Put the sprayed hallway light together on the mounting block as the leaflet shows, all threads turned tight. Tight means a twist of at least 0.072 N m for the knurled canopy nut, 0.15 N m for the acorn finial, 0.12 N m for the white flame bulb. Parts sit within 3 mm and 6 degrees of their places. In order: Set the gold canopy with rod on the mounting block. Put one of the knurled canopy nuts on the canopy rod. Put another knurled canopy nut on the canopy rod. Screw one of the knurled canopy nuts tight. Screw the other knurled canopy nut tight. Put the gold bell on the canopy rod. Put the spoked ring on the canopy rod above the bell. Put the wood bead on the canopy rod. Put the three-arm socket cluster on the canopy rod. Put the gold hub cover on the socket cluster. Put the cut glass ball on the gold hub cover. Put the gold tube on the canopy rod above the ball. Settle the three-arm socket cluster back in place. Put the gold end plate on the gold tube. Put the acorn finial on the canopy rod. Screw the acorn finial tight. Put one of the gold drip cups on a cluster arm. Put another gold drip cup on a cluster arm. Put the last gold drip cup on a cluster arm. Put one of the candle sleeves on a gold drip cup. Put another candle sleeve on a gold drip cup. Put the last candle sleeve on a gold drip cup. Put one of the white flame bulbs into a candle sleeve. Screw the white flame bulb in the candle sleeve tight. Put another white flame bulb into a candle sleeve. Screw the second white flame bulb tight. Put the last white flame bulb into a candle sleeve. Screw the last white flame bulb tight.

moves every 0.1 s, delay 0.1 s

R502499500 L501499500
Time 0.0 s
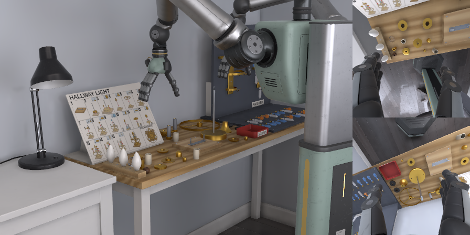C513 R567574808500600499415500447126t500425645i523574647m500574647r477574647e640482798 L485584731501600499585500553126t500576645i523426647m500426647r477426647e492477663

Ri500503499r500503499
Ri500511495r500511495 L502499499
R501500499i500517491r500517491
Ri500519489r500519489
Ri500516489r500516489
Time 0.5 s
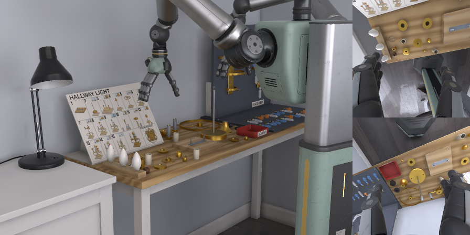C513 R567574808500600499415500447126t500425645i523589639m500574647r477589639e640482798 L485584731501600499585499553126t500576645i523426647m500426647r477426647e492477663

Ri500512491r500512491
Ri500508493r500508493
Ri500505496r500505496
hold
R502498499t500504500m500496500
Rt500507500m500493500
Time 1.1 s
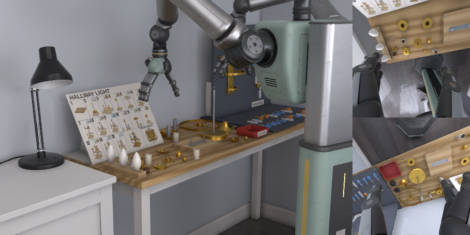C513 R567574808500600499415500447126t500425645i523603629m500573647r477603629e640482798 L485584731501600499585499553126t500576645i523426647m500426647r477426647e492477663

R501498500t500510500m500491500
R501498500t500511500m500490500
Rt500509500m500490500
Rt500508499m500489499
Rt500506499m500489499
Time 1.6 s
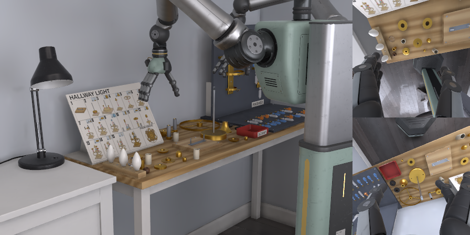C513 R567573808500600499415500447102t500438646i523603629m500558647r477603629e640482798 L485584731501600499585499553126t500576645i523426647m500426647r477426647e492477663

Rt500506500m500489500
Rt500507500m500490500
R503499499t500508500m500489500
Rt500509500m500489500
Rt500509500m500488500
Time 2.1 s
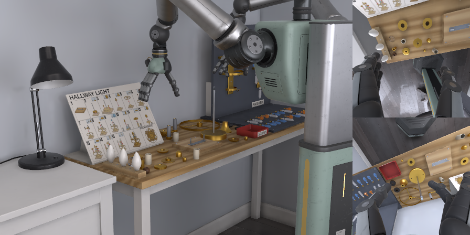C513 R568573808500600499415500447077t500448645i523603629m500542646r477603629e640482798 L485584731501600499585499553126t500576645i523426647m500426647r477426647e492477663

Rt500509500m500488500
Rt500509500m500488500
Rt500508500m500488500
Rt500509500m500488500
R502500500t500510500m500495500 L501500500
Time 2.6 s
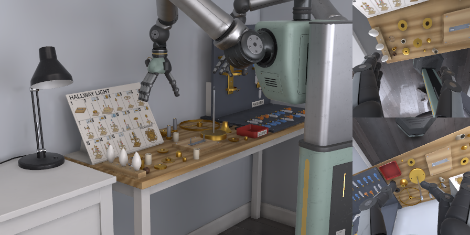C513 R568573808500600499415500447047t500459645i523603629m500524647r477603629e640482798 L485584731501600499585499553126t500576645i523426647m500426647r477426647e492477663

R502505500t500511500m500495500e499507500 L501505500e500506503
R502513499t500512499e499514500 L502512500e500514503
R502517499t500512499e499518500 L502516499e500517502
R501513500t500502499m500497499e499515500 L501512499e500514502
Rt500509497i500497503m500484494r500497503 L501505500
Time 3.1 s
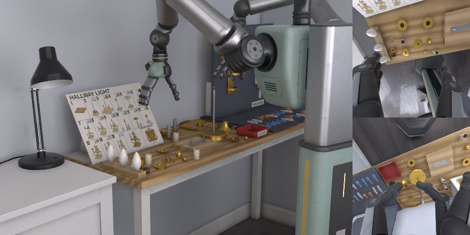C513 R568579808500600499415500447026t500474645i523603629m500518647r477603629e641488798 L485590731501600499585499553126t500576645i523426647m500426647r477426647e492483663

Rt500502500i500500501m500500501r500500501
Rt500503501m500504502 L502499499
Rt500502501i500501499r500501499
Rt500503501
Rt500507498i500499500m500488495r500499500 B500500501
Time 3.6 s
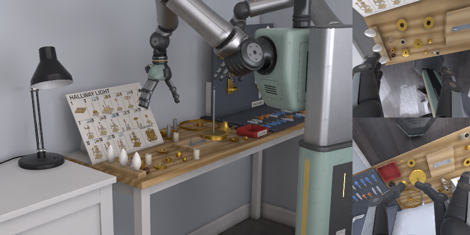C513 R568580808500600499415500447021t500478645i523602630m500517647r477602630e640488798 L486590731501600499585499553126t500576645i523426647m500426647r477426647e492483663

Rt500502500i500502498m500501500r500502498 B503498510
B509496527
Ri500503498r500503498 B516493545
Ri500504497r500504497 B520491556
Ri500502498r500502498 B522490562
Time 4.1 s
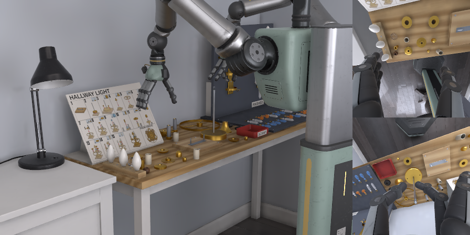C513 R556579808500600499420499440019t500481645i523601630m500517647r477601630e626488807 L481590723501600500580500561126t500576645i523426647m500426647r477426647e495483655

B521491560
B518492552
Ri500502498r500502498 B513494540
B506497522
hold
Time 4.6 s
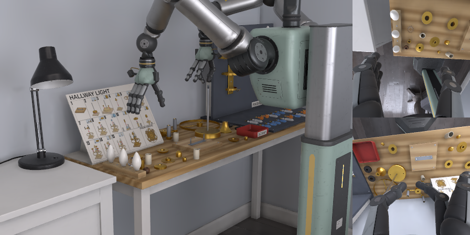C513 R531580804501600499433500426019t500481645i523601631m500518647r477601631e604488815 L474591707501600500567499574126t500576645i523426647m500426647r477426647e500483643

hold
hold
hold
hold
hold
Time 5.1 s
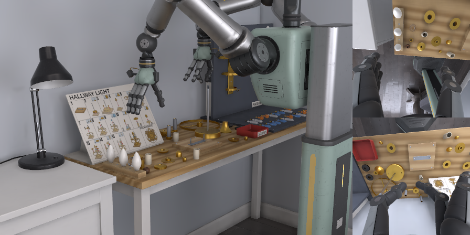C513 R531580804500600499433500425019t500481645i523601631m500518647r477601631e604488815 L475590706501600500567499575126t500576645i523426647m500426647r477426647e500483643

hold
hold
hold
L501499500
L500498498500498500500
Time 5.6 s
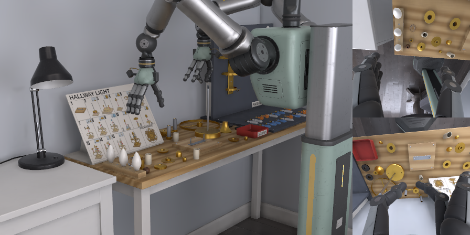C513 R531580804500600499433500425019t500481645i523601631m500518647r477601631e604488815 L475590706501600500567499575126t500576645i523426647m500426647r477426647e500483643

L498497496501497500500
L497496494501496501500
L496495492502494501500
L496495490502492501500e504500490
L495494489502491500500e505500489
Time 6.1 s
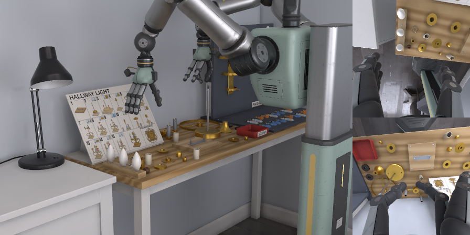C513 R531580804500600499433500425019t500481645i523601631m500518647r477601631e604488815 L472589704500600502560498580126t500576645i523426647m500426647r477426647e501484638

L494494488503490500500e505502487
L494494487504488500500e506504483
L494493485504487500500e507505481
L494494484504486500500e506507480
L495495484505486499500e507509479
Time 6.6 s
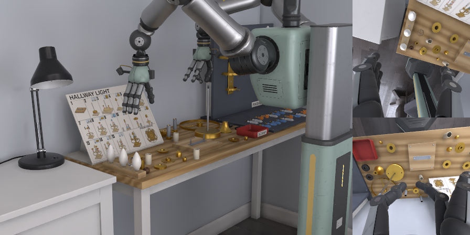C513 R531580804501600499433500425019t500481645i523601631m500518647r477601631e604488815 L468586697500600509542492590126t500576645i523426647m500426647r477426647e505487627

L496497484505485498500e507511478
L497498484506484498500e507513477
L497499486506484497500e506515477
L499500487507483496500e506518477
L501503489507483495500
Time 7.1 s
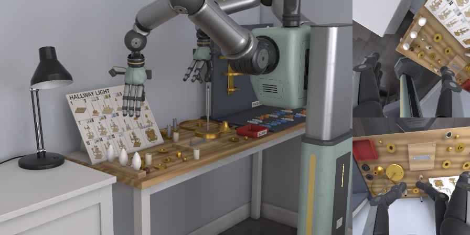C513 R531580804500600499433500425019t500481645i523601631m500518647r477601631e604488815 L466586689500598520513481597126t500576645i523426647m500426647r477426647e510495614

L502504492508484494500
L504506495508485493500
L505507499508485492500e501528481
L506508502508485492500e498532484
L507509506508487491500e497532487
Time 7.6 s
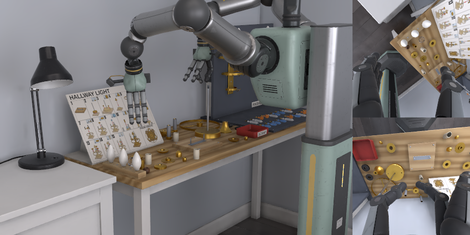C513 R531580804500600499433500425019t500481645i523601631m500518647r477601631e604488815 L467589686505594535481467592126t500576645i523426647m500426647r477426647e512509603

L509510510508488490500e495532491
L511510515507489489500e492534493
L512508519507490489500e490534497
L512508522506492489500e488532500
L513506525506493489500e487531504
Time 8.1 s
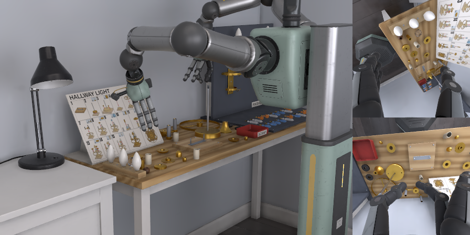C513 R531580804500600499433500425019t500481645i523601631m500518647r477601631e604488815 L471594693513587548457461582126t500576645i523426647m500426647r477426647e509522599

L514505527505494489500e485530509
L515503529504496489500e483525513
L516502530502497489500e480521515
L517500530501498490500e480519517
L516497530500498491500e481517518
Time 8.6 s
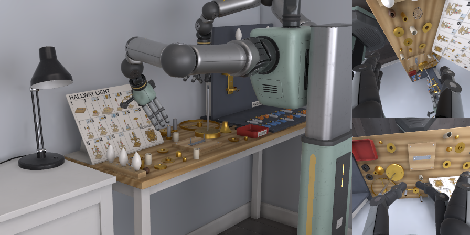C513 R531580804500600499433500425019t500481645i523601631m500518647r477601631e604488815 L478596708525579556442466574126t500576645i523426647m500426647r477426647e501536604

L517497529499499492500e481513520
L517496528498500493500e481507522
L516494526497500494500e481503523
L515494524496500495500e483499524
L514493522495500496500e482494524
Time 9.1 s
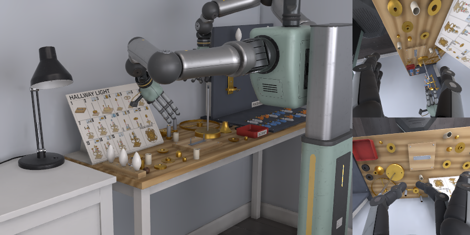C513 R531580804501600499433500425019t500481645i523601631m500518647r477601631e604488815 L488595724536576553436479574126t500576645i523426647m500426647r477426647e490541617

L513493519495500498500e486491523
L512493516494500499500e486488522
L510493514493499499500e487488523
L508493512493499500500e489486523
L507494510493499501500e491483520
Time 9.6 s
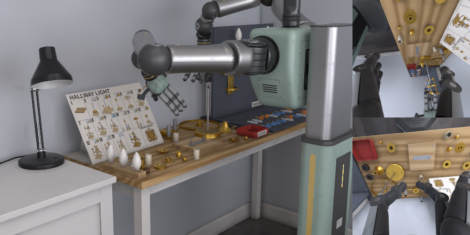C513 R531580804500600499433500425019t500481645i523601631m500518647r477601631e604488815 L493592733539581545435490575126t500576645i523426647m500426647r477426647e483535629

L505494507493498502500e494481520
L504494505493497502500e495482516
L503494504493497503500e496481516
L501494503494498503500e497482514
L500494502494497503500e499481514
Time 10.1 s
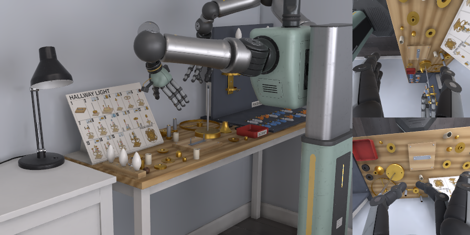C513 R531580804501600499433500425019t500481645i523601631m500518647r477601631e604488815 L494589736534587535432497573126t500576645i523426647m500426647r477426647e481525637

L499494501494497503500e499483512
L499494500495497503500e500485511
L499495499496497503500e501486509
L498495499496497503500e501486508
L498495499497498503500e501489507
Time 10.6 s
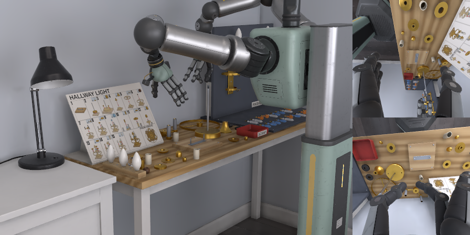C513 R531580804501600499433500425019t500481645i523601631m500518647r477601631e604488815 L493587736527592528428500569126t500576645i523426647m500426647r477426647e482516641

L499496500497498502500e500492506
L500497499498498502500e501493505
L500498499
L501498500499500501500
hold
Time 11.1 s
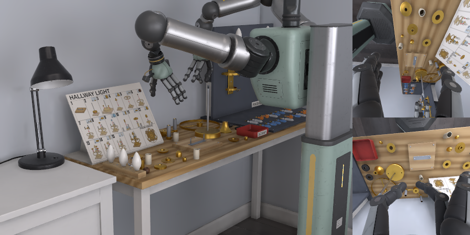C513 R531580804501600499433500425019t500481645i523601631m500518647r477601631e604488815 L491586736523594526426500567126t500576645i523426647m500426647r477426647e482513643

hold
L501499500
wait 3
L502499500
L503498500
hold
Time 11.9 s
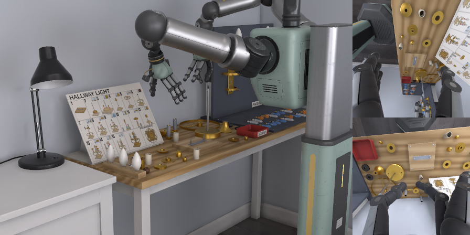C513 R531580804501600499433500425019t500481645i523601631m500518647r477601631e604488815 L492585736523594525426500567126t500576645i523426647m500426647r477426647e482513643

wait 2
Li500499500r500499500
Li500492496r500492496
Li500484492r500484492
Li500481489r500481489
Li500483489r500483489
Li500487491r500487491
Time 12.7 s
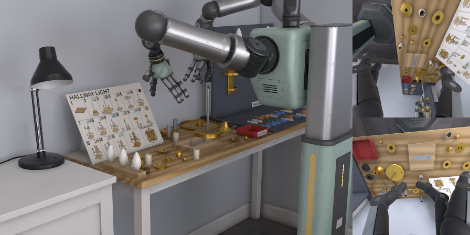C513 R531580804501600499433500425019t500481645i523601631m500518647r477601631e604488815 L492585736523594525426500567126t500576645i523409638m500426647r477409638e482513643

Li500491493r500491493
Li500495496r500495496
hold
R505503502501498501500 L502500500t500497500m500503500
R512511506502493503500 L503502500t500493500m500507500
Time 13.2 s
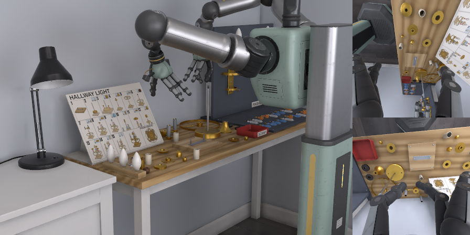C513 R531580804501600499433500425019t500481645i523601631m500518647r477601631e604488815 L492585736523594525426500567126t500576645i523399630m500426647r477399630e482513643

R522520512503486506500 L504505500t500491500m500509500
R531530518504479509500 L505506500499501501500t500490500m500510500
R537538524504474512500 L505507500t500490500m500510500
R538544528503472515500e561538538 L505508501499501501500t500492500m500511500
R535547532502470516500e570557539 L504510500499502501500t500494500m500511500
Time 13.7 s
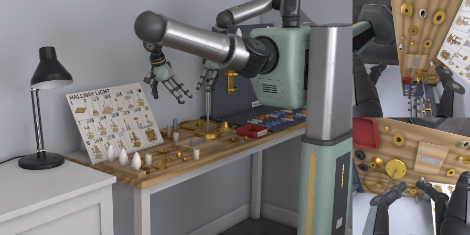C513 R545595813484599503463497407019t500481645i523601631m500518647r477601631e628499831 L493589736523594524427500568104t500562646i523398630m500441647r477398630e481514644

R529548537500469516500e571565530 L505512500t500494500m500511500
R522548543499469515500e563564518 L505513500500502501500t500494499m500511500
R513546546497470515500e544559509 L505514499499502501500t500493499m500511500
R504543542497473513500e519545505 L505516499499502501500t500492499m500511500
R493539532497478511500 L506517499499502501500t500491500m500512500
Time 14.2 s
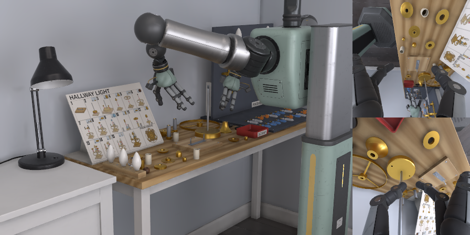C513 R555620834459590484519491402019t500481645i523601631m500518647r477601631e655530840 L495596736522595522429500571078t500553645i523398630m500458647r477398630e480516646

R485530517498485508500 L506518499499503501500t500491500m500512500e497502509
R483517503 L506518499499503501500t500491500m500512500e497501510
R487508496500498501500 L507519498499503501500t500491500m500512500e497502510
R493503496 L508519498499503502500t500491500m500506500e496505509
R497500497 L507519498499503502500t500490500m500506500
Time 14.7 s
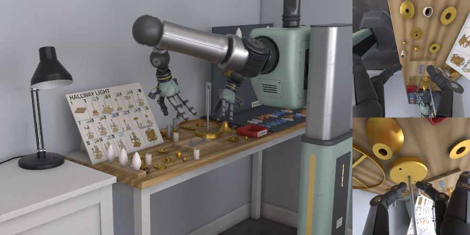C513 R549632840455585473537491408019t500481645i523601631m500518647r477601631e647534842 L499606736521596518433500574049t500541645i523398630m500475647r477398630e479518650

L507518500499502501500t500489500
L507519500499502501500t500488500
L506519499499503502500t500488500
L506518499499503502500t500494498m500510496
L507518499499503502500t500499500m500501500
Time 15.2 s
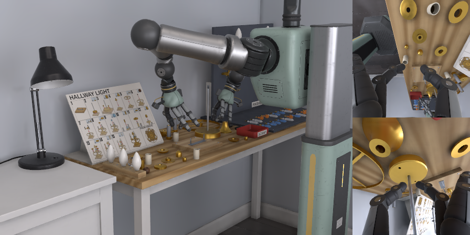C513 R548632840455585474537491408019t500481645i523601631m500518647r477601631e647534842 L502617736519597515437500578029t500526645i523398630m500480647r477398630e477522656

L507518499t500498500
L507519499499502501500t500495499m500504499
L507518499499503501500t500487496i500503503m500516493r500503503e498504514
L506517499499503502500t500498500i500499499m500497500r500499499
L506516499499502502500i500499499r500499499
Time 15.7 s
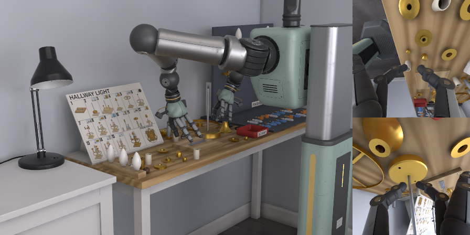C513 R548632840455585474537491408019t500481645i523601631m500518647r477601631e647534842 L505627736518598513441500581010t500519643i523399631m500491643r477399631e476525662

L506516499499502501500m500489504
L505515499500502501500
L505513499500502501500
L504512499500502501500
L504511499499502501500
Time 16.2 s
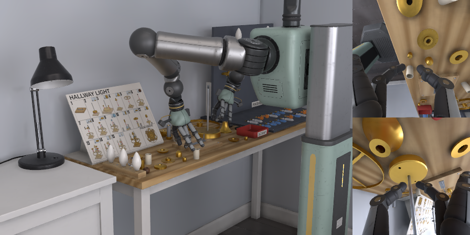C513 R548632840455585474537491408019t500481645i523601631m500518647r477601631e647534842 L508635736516598511444500583024t500521645i523398629m500480647r477398629e475529666

L504509499
L504508499500501501500
L503507499500501501500
L503506499500501501500
L502505499
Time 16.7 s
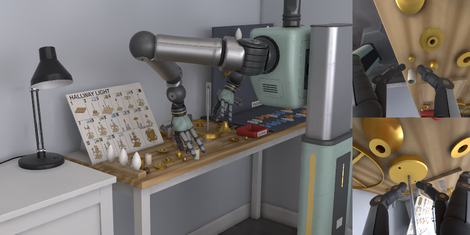C513 R548632840455585474537491408019t500481645i523601631m500518647r477601631e647534842 L510640735514599509446500584024t500522645i523397629m500480647r477397629e475531669

L502504499500501500500
L501503499
L501501499
hold
hold
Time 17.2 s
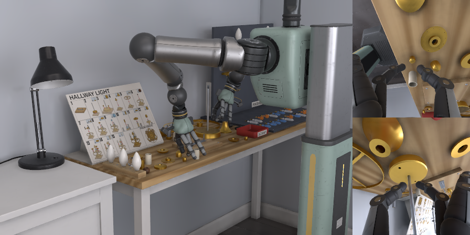C513 R548632840455585474537491408019t500481645i523601631m500518647r477601631e647534842 L510642735515599509447500585024t500522645i523397629m500480647r477397629e475532670

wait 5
L500500499
R500499499 L499500498
R499499498
hold
hold
hold
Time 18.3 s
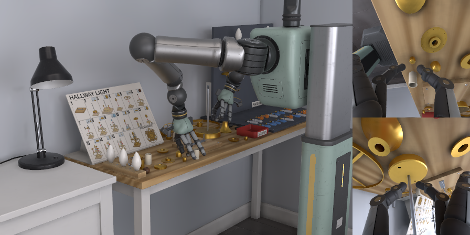C513 R548632839455585474537491408019t500481645i523601631m500518647r477601631e646534842 L510642735514599509447500585024t500522645i523397629m500480647r477397629e475532670

R494502498500501500500
R488506496
R485507495
R486505495
R489504495
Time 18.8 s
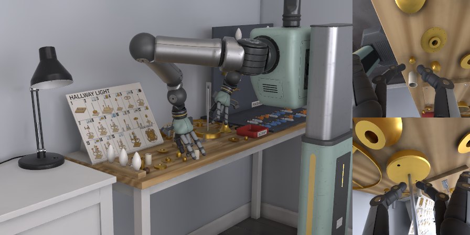C513 R542635838455585474537491407019t500481645i523601631m500518647r477601631e640536842 L510642735514599509447500585024t500522645i523397629m500480647r477397629e475532670

R492503496
R495502497
R498501498
R499500499
hold
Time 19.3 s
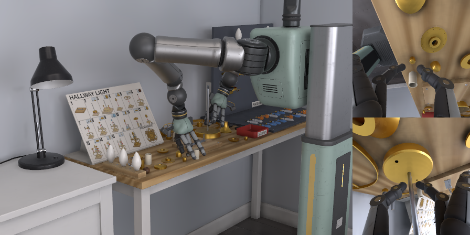C513 R539637837455585474536491407019t500481645i523601631m500518647r477601631e638537842 L510642735514599509447500585024t500522645i523397629m500480647r477397629e475532670

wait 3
R502499499t500503500i500502498m500496500r500502498
Rt500504500m500495500
Rt500504500m500494500
Rt500504500m500494500
Rt500504500m500494500
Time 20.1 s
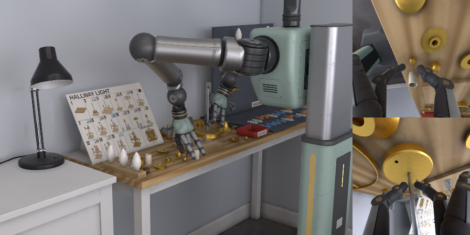C513 R539637837455585474536491407011t500484645i523600631m500513647r477600631e638537842 L510642735514599509447500585024t500522645i523397629m500480647r477397629e475532670

Rt500499500m500494500
Rt500501499m500496498
R501498499t500506498i500500499m500490495r500500499
R500490499t500512495i500497502m500484491r500497502
R499481496t500514495i500494505m500482491r500494505
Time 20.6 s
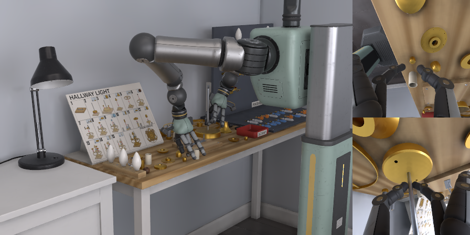C513 R539635837455585474536491407005t500486645i523597634m500508646r477597634e638536842 L510642735514599509447500585024t500522645i523397629m500480647r477397629e475532670

R497474486i500495504r500495504
R494471475i500496503r500496503
R490467464
R487466457i500497502r500497502
R486471451e486485498
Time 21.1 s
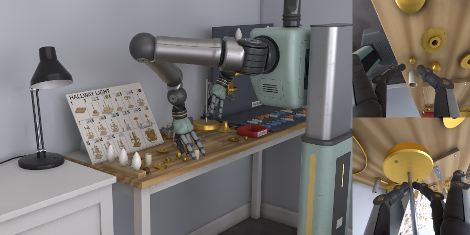C513 R535620823455585474536491407004t500487645i523590639m500508646r477590639e639530842 L510642735514599509447500585024t500522645i523397629m500480647r477397629e475532670

R485478447e478487497
R485491446i500499501r500499501e472496497
R485501446e469501497
R487508453e469503496
R490509462
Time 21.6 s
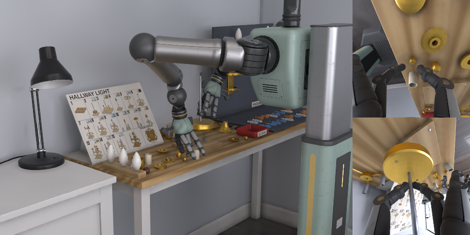C513 R528617797455586474536491407004t500487645i523589640m500508646r477589640e628527840 L510642735514599509447500585024t500522645i523397629m500480647r477397629e475532670

R494509475
R497508486500499501500
R499505494
R501502497
R501500499
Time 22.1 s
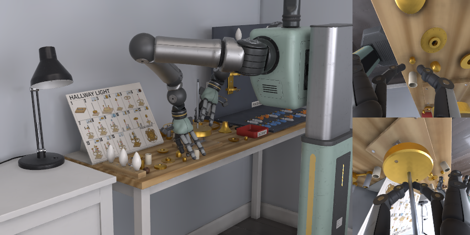C513 R525621788455585474537491408004t500487645i523587641m500508646r477587641e619530839 L510642735514599509447500585024t500522645i523397629m500480647r477397629e475532670

R501499499
hold
hold
hold
R501505501501501499500 L500506501499500501500
